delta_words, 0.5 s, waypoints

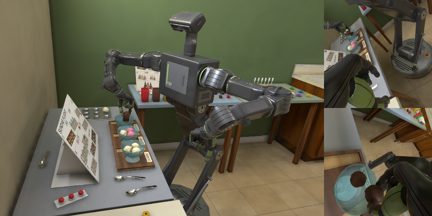R -166 594 1342, 15 96 -24, 65 9 76, 24, tips 16 19 124, 15 72 126, 7 45 62, -10 42 56, -22 42 51. L 194 490 785, 0 100 0, 28 0 -96, 28, tips 15 -17 124, 16 -77 125, 6 -44 74, -10 -40 66, -21 -39 59. Base. Camera 722, 3 38 93, 100 -8 0

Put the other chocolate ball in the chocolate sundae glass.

R right 6 down 2 near 4 ccw 3 close 15t501512498i502487497m500500500r500499500l501499501 L right 0 close 1t500500500i500500500m500500500r500500500l500500500 B500500500
